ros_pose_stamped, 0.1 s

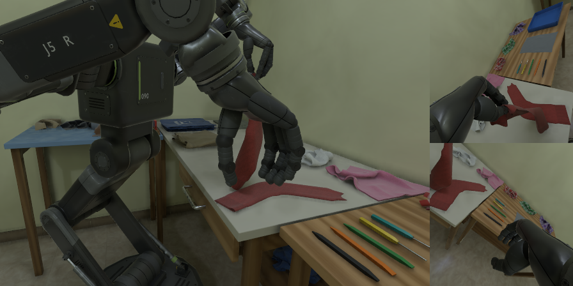R 488 -357 1013, 0 0 -100, 70 71 0, 40, tips 15 20 124, 21 74 125, 4 74 126, -13 75 122, -28 77 109. L 403 29 1149, 0 0 -100, -100 -7 0, 0, tips 13 -38 125, 21 -52 126, 5 -52 126, -13 -47 122, -28 -49 110. Base. Camera 553 -667 1139, -34 90 -26, 93 36 4
right_pose: {position: {x: 0.4882, y: -0.3574, z: 1.0126}, orientation: {x: -0.381, y: -0.925, z: -0.001, w: 0.000}}
right_gripper: {position: 0.0396}
right_thumb: {thumb_x: 0.0151, thumb_y: 0.0196, thumb_z: 0.1244}
right_index: {index_x: 0.0210, index_y: 0.0741, index_z: 0.1254}
right_middle: {middle_x: 0.0037, middle_y: 0.0743, middle_z: 0.1256}
right_ring: {ring_x: -0.0126, ring_y: 0.0751, ring_z: 0.1218}
right_little: {little_x: -0.0279, little_y: 0.0769, little_z: 0.1089}
left_pose: {position: {x: 0.4031, y: 0.0286, z: 1.1487}, orientation: {x: -0.731, y: 0.683, z: -0.002, w: 0.000}}
left_gripper: {position: 0.0000}
left_thumb: {thumb_x: 0.0130, thumb_y: -0.0383, thumb_z: 0.1253}
left_index: {index_x: 0.0212, index_y: -0.0521, index_z: 0.1262}
left_middle: {middle_x: 0.0049, middle_y: -0.0523, middle_z: 0.1258}
left_ring: {ring_x: -0.0126, ring_y: -0.0472, ring_z: 0.1219}
left_little: {little_x: -0.0278, little_y: -0.0490, little_z: 0.1095}
base: {forward: 0.0000, left: 0.0000, turn_left: 0.000}

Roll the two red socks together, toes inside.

right_pose: {position: {x: 0.4882, y: -0.3572, z: 1.0126}, orientation: {x: -0.381, y: -0.925, z: -0.001, w: 0.000}}
right_gripper: {position: 0.0397}
right_thumb: {thumb_x: 0.0154, thumb_y: 0.0196, thumb_z: 0.1250}
right_index: {index_x: 0.0210, index_y: 0.0746, index_z: 0.1250}
right_middle: {middle_x: 0.0045, middle_y: 0.0751, middle_z: 0.1253}
right_ring: {ring_x: -0.0124, ring_y: 0.0751, ring_z: 0.1214}
left_pose: {position: {x: 0.4008, y: 0.0097, z: 1.1548}, orientation: {x: -0.771, y: 0.637, z: -0.002, w: 0.000}}
left_thumb: {thumb_x: 0.0193, thumb_y: -0.0752, thumb_z: 0.1070}
left_index: {index_x: 0.0191, index_y: -0.0315, index_z: 0.1167}
left_middle: {middle_x: 0.0050, middle_y: -0.0419, middle_z: 0.1204}
left_ring: {ring_x: -0.0126, ring_y: -0.0471, ring_z: 0.1219}
